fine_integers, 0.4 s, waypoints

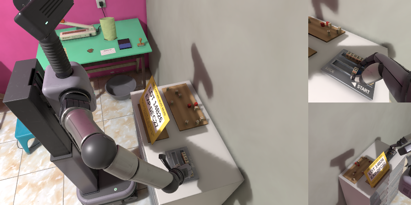R 436 -349 40, -9 52 -85, 99 1 -10, 13, tips 13 21 105, 13 57 105, 5 36 59, -8 33 54. Base. Camera 264 -672 899, 14 63 -76, 97 -23 -2
43632,-34862,3968,-18941,-18527,-4288,1272,1306,2146,10472,1259,5748,10518,544,3608,5944,-816,3344,5407,0,0,0

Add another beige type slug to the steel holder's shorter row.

44116,-34435,6685,-18904,-18595,-4310,1259,1297,2125,10470,1241,5751,10504,544,3615,6130,-818,3350,5447,-23,-2,0
